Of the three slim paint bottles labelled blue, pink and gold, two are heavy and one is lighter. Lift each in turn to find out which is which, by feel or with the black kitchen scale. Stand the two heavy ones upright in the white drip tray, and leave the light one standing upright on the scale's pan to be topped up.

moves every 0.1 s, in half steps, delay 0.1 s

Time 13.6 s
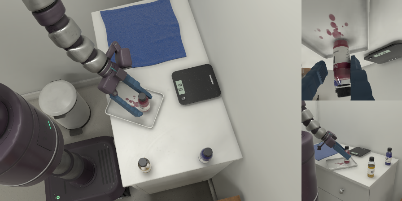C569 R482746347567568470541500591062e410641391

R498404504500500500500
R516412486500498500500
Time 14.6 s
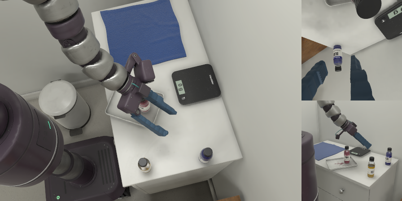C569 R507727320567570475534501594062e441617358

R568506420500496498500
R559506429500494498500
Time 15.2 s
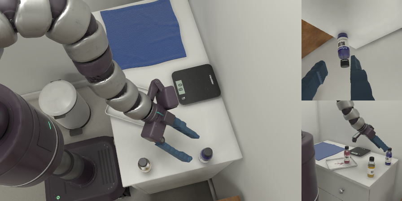C569 R521730304568570477532500595062e455619339

hold
hold
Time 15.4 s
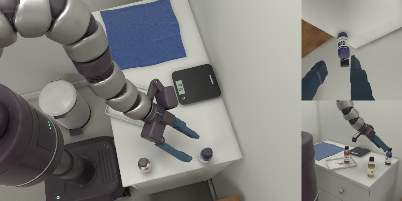C569 R521730304568569477532500595062e455619338

R498496500
R498496502
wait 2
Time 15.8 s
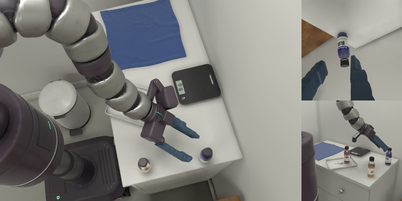C569 R521730304568569477531500595062e454619339

hold
R511516495
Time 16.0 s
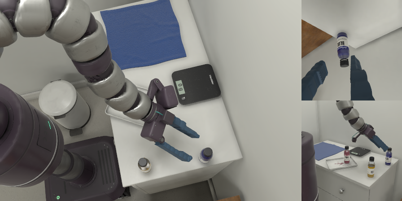C569 R521730304568569477531500595062e454619339

R526536489
R538552484
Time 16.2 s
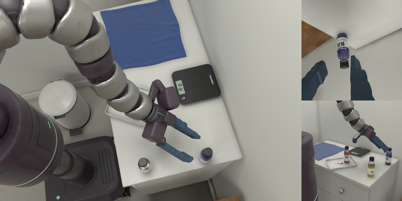C569 R524734303568569477532501595062e457623338

R542558483
R540556483
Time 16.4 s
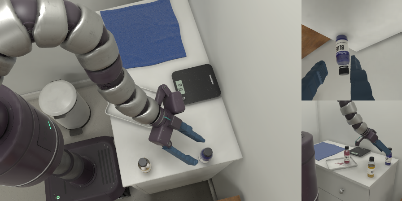C569 R528739302568570476532501595062e459627337

R536548486
R526536489
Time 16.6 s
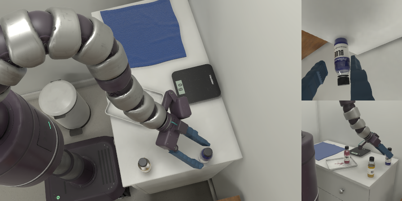C569 R533747300568569476532501595062e465636333

R519524492
R510512497
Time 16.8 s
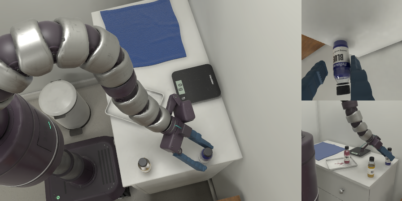C569 R535749299568569476532501595062e466638331

hold
R498498500
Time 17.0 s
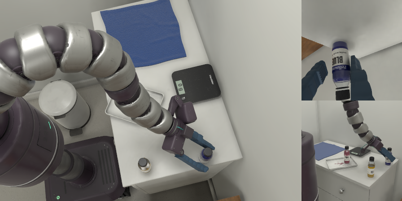C569 R536751298568569477532500595062e467640330

R498498500500498498460
R498496500500498498460
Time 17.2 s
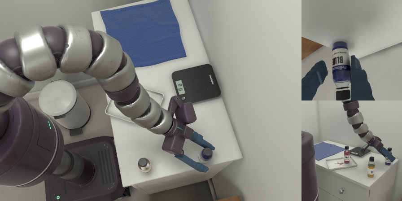C569 R536751298568569477532500595062e467640329

R498496500500500500460
R498496500500500500460
